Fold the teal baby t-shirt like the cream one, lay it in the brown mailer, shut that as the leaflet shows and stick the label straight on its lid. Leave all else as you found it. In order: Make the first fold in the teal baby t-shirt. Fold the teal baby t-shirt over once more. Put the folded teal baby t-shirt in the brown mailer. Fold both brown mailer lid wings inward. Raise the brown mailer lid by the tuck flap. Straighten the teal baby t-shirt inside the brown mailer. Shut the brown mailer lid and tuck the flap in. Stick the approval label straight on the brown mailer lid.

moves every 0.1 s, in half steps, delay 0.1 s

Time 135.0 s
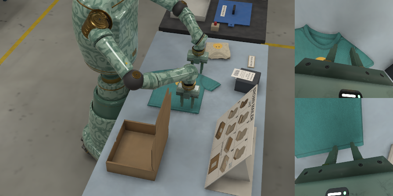C541 R548833617500600500597500475040e483764587 L566832689500600500597500475040e544770757

L499498501
hold
R500500500
R500504500 L500504500
R500510500 L499510501
R501514501 L499516501
R503516500 L499516501
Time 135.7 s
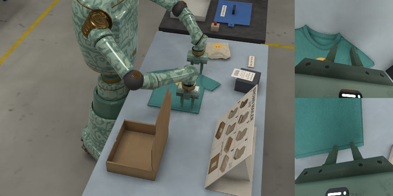C541 R548834617500600500597500475040e484765587 L566834690500600500597500475040e544771757

R503516500 L499514501
R500514500500498500500 L497512500
R500510500 L497510500
R500506500 L499508501
R500504500 L499506501
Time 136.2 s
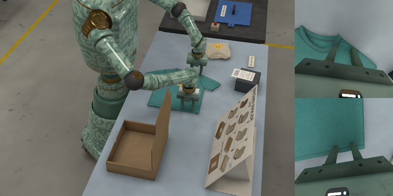C541 R548838616500600500597500476040e484766589 L566837690500600500597500475040e543772757

R499506501 L499506501
hold
hold
R500506500
hold
hold
R500504500
hold
L499504501
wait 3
L499506501
hold
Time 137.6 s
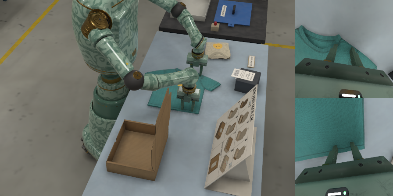C541 R548838616500600500597500476040e484766589 L566838690500600500597500475040e543772757

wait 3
R499506501500500500492 L499504501501500501493
hold
hold
R499504499 L500506500
R499504499500500500496 L500506500500500500495
hold
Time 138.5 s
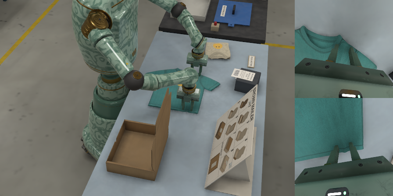C541 R548838617500600500597500476029e484766589 L566838690500600500597500475029e543772757

R500506500
L500504503
R500506500500500500494 L500504503501500499494
R500504500
L500506500
hold
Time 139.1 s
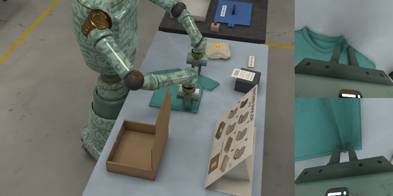C541 R548838617500600500597500476023e484766589 L566838690500600500597500475023e543772757

R497506500500500500495 L500506500500500500495
L500504500
hold
hold
R499506499501500501494 L500506500500498500495
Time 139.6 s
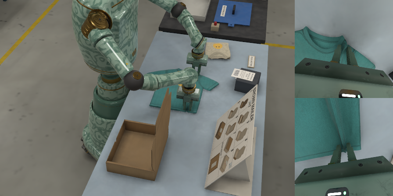C541 R548838617501600500597499476018e484766589 L566838690500600500597500475019e543772757

hold
R500504500 L500506500500500500500
hold
R499506499500500500496 L499504501500500500495
hold
L501506501
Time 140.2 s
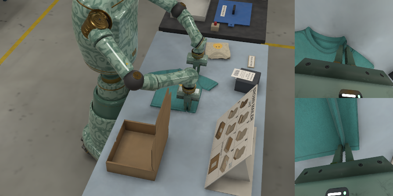C541 R548838617500600501597500476009e484766589 L566838690500600500597500476009e543772757

hold
R499506499500502500497 L501506501501500499497
R500506500500502500497
L500504503500500500503
hold
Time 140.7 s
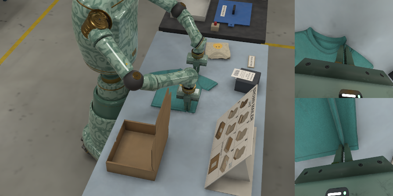C541 R548838617501600501597500475005e484766589 L566837690500600500597500476005e543772757

L500506500500500500495
R499504499499500501490
hold
hold
R499506499
